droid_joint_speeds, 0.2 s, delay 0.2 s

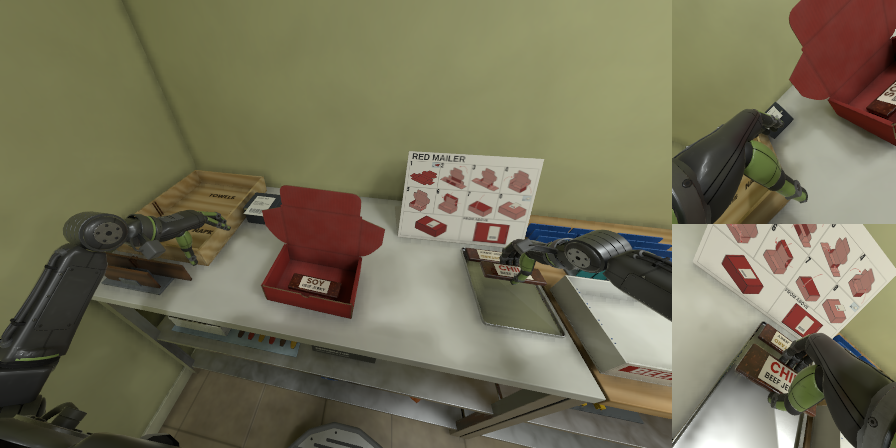R joints 72 64 -82 87 66 -48 30, 570 -388 75, -1 1 -100, 100 1 -1, 47, tips 15 14 124, 21 75 125, 3 75 125, -12 75 121, -27 71 109. L joints -2 52 25 112 70 -70 -13, 451 417 152, 25 -7 -97, -92 29 -26, 96, tips 15 12 123, 21 -104 125, 4 -106 126, -13 -106 121, -28 -103 103. Torso joints 453. Base. Camera 106 15 580, 74 14 -66, 18 -98 0

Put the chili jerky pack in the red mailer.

[0.11, -0.10, -0.14, 0.80, -0.57, -0.45, 0.99, 0.66, 0.000, 0.000, 0.000, 0.000, 0.000, 0.000, 0.000, 0.000, 0.000, 0.000, 0.000, 0.000, 0.000, 0.000, 0.000, 0.01, 0.00, -0.02, -0.01, -0.01, 0.01, -0.01, 0.00, 0.000, 0.000, 0.000, 0.000, 0.000, 0.000, 0.000, 0.000, 0.000, 0.000, 0.000, 0.000, 0.000, 0.000, 0.000, 0.004, 0.000, 0.000, 0.00]
